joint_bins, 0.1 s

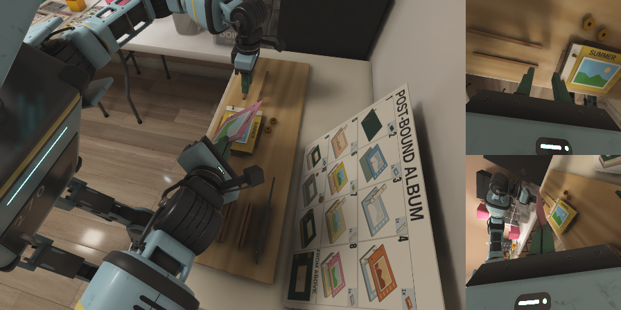R joints 130 24 -95 101 -47 22 14, 491 126 1026, 0 93 -36, 61 -29 -74, 1. L joints 141 74 -105 101 -84 92 -157, 477 453 907, -1 -1 -100, -6 -100 1, 36. Torso joints 338. Camera 589 -180 1436, -15 56 -81, 98 21 -4

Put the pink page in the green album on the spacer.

129 121 126 122 134 128 139 1 128 128 128 128 128 128 128 83 128
